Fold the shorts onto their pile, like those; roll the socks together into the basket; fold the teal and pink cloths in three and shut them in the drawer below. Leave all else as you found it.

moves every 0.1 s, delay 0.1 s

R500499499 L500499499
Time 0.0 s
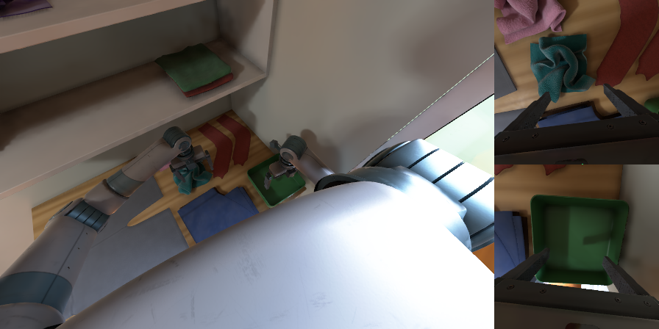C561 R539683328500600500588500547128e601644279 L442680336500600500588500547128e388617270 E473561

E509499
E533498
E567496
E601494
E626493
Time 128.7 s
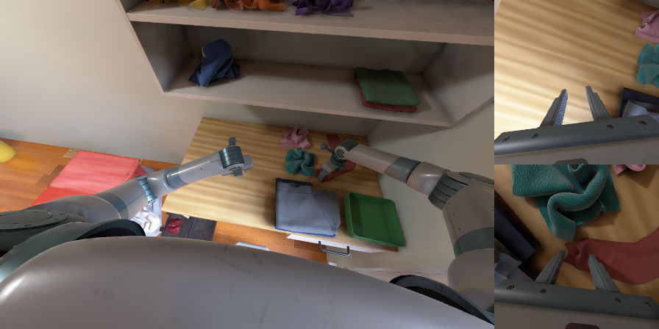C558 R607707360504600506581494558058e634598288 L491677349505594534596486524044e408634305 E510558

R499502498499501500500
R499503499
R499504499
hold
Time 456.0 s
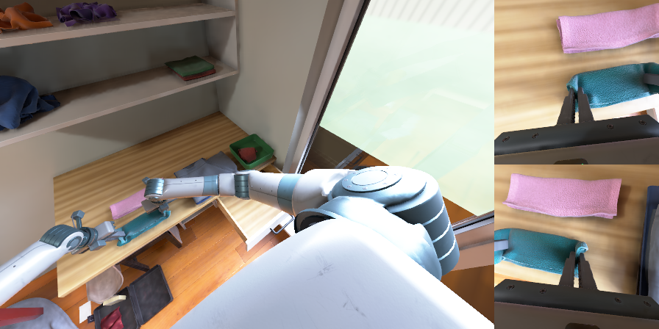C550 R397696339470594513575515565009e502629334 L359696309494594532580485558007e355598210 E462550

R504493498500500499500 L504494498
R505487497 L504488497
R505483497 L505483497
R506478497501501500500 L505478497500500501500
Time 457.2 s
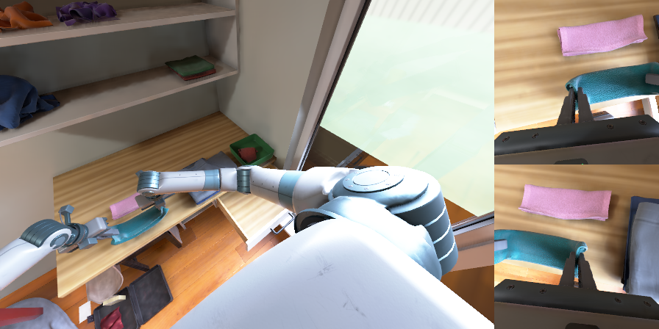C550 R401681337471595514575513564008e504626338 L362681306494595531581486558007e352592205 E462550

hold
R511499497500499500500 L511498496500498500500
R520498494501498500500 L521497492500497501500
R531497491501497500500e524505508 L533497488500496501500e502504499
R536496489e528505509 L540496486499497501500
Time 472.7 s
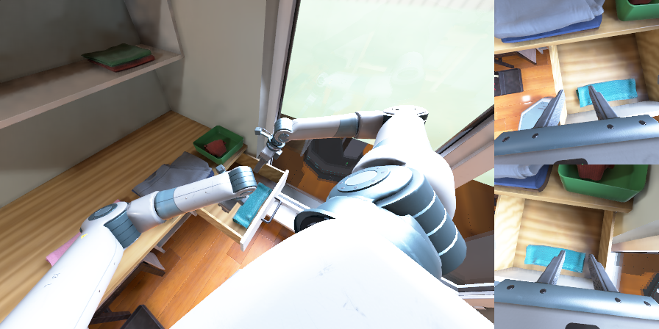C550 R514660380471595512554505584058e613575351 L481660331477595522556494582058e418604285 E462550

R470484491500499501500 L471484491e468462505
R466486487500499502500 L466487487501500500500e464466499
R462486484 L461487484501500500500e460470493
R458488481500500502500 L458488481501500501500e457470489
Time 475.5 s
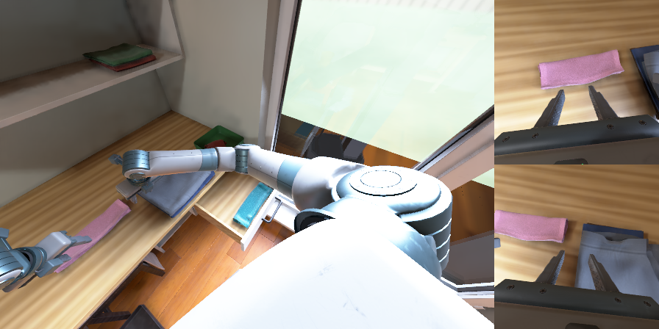C550 R390653335456589512549513586058e502611350 L357653285472588537560486579058e346566187 E462550

R452508488501499504500e463496477 L451508487503501502500
R455508489501499504500e467495478 L455507489503500502500
R461506491501499504500e471494480 L460506490503500502500
R467505492501500504500 L467505491502500502500
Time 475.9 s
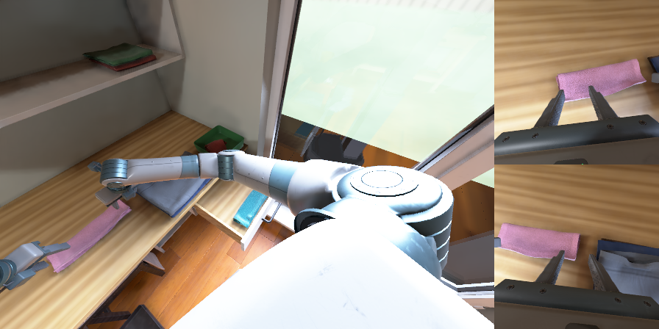C550 R372657330452587512548514587058e489610342 L339657281470586540561485578058e347564177 E462550

R479502495 L479503493
R491501497500500502500 L490501496501500501500
L499499499
R502499500
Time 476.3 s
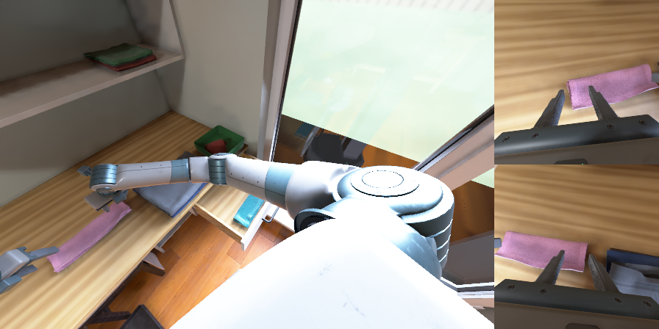C550 R365658329450586513547515587058e482609337 L332658279469585542562484577058e349563174 E462550

hold
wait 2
R502499500 L502499501
R503499501
L503498501
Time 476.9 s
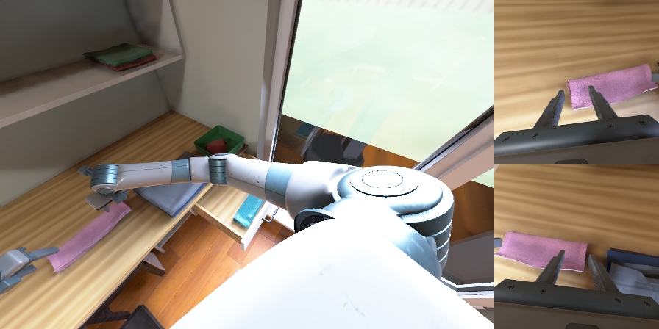C550 R365658329450585513547515587058e482609337 L332658279469585542561484577058e348564174 E462550

hold
hold
hold
R500504501499500499500 L500504501499500499500
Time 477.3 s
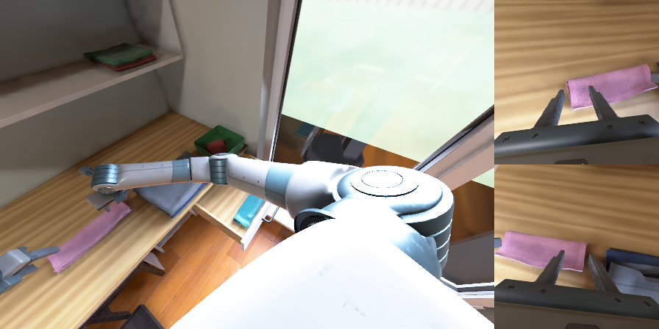C550 R365658329450585513547515587058e483610337 L332658279469585542561484577058e348564174 E462550

R498509502499500498500 L499509501498500498500
R496515503498500497500 L498515502497500498500
R494517503498500497500 L497518502497500497500
R494519503498500496500 L497519502497500497500
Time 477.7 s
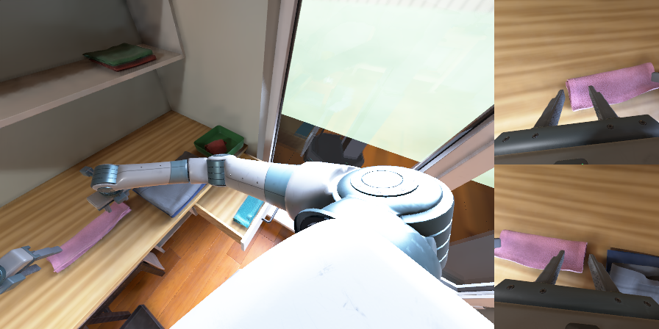C550 R364662330452587511547515587058e481609336 L331662279471587540561485578058e348564176 E462550

R495519504498501496500 L497519502497500497500
R496517503498501497500 L498517501497500497500
R497514503498501497500 L498514501497500498500
R499508502 L499508501
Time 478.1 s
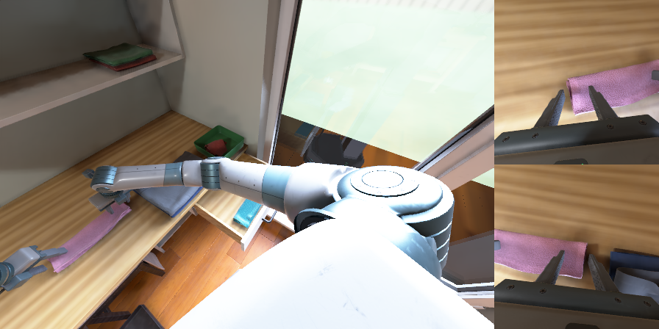C550 R362669331456590509549515586058e477609331 L330669280475590537560485578058e347567181 E462550

R500503500 L500503501499500499500
hold
hold
hold
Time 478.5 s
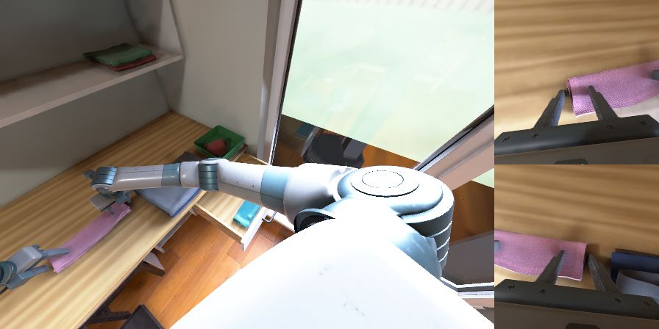C550 R361670331457590509549515586058e476608330 L329670280476590536560485578058e347567182 E462550

hold
R501500500 L502500499
R501502500 L502502499
R501503500 L502503499
R502504500 L501503500
R502504500 L501503500
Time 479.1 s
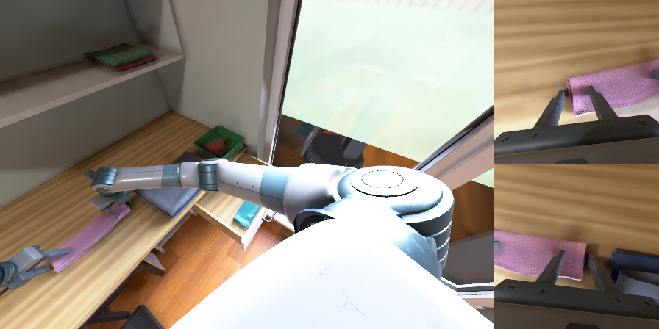C550 R361671331457590509549515586058e476609330 L329671280476590536560485578058e347568182 E462550

R502504500 L501504500
hold
R501505499500500499492 L501504500500500500492
R501504498 L502503501
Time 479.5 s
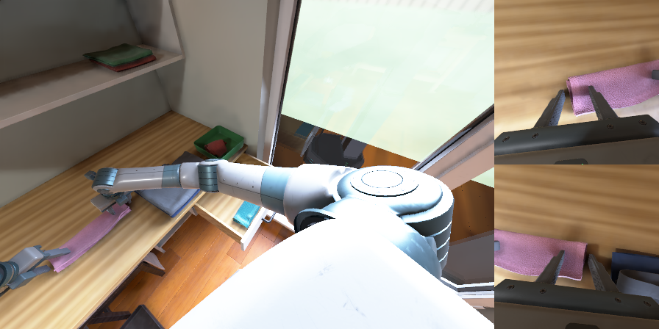C550 R361672332457590509549515586058e475609330 L329671281475590536560485578058e347568183 E462550

R500504497499500499483 L503503503500500500491
R499504496 L504503504
R498503494499500500475 L504502504500500500491
R497503493 L504502505
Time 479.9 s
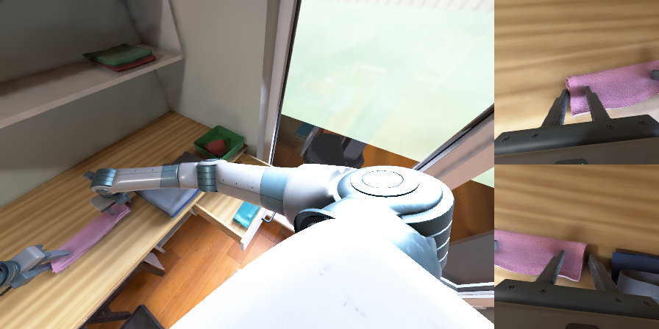C550 R361672332458590510549514586057e474608330 L329672281475590536560485579041e347568183 E462550

R499502497500500500490 L503503503499500500492
R499503496 L504503504
R500503497500500500492 L504503503499500500490
R499504496 L504503503
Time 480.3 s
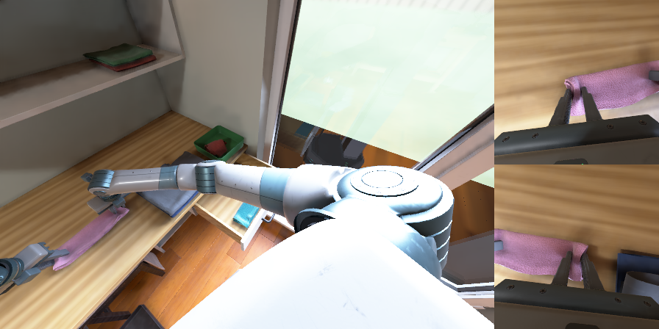C550 R359672329457590509549515586024e473609328 L330672283475590536560485578024e347569185 E462550

R499504497500500499491 L503504502499500500492
R499504496 L504504503
R499504497500500499493 L504504503499500500494
R499504496500500500493 L505504504499500500494
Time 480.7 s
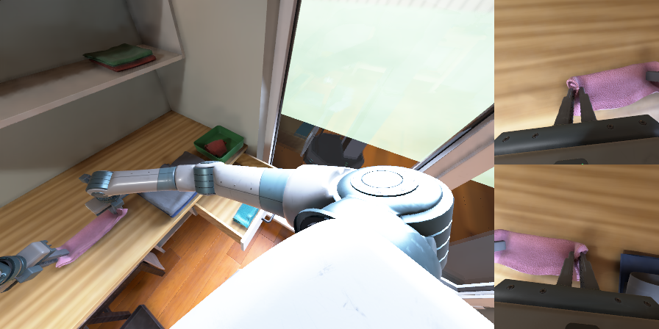C550 R358672328457590508549515586012e472608327 L331671285475590536560485578011e346569186 E462550

R499503495500500500494 L505504504499500500494
L505504503500500500494
L504504502500500500495
R500504498 L503503500
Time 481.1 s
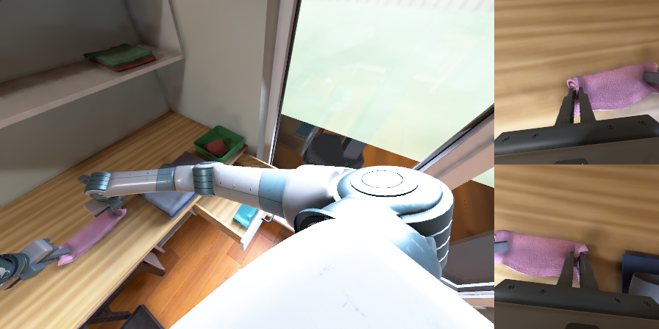C550 R358671327457590508549515586012e472608327 L332671286475590536560486578011e346569187 E462550

hold
R501503499
L502504500
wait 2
R503498498 L504498500499500499500
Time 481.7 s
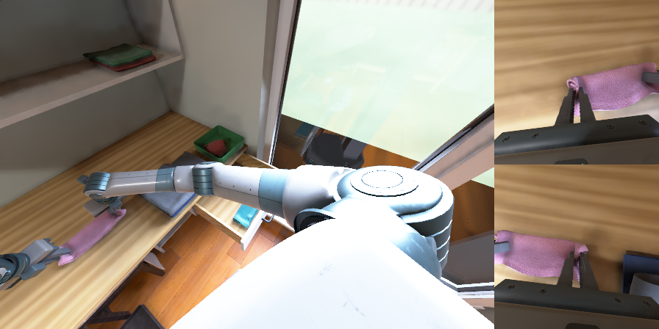C550 R357671327457590508549516586012e472608326 L332671286475590536560485578011e346569187 E462550

R505493498501501499500 L505493499
R508486497 L507487499
R509480497 L507481498499500500500
R511475497501500499500 L508476497
